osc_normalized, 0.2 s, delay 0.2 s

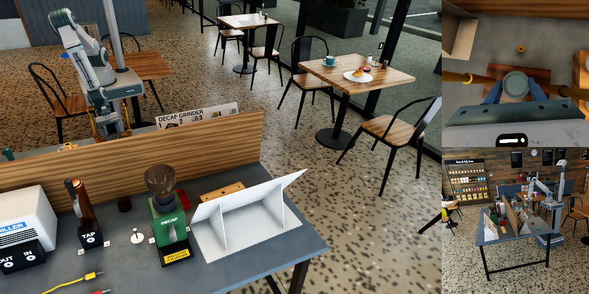R 553 -64 130, 49 5 -87, 8 -100 -1, 54. Base. Camera 1895 -177 949, -71 39 -58, 48 87 -1

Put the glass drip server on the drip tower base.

[0.001, 0.002, -0.005, 0.000, 0.000, 0.000, 0.20, 0.000, 0.000, 0.000]
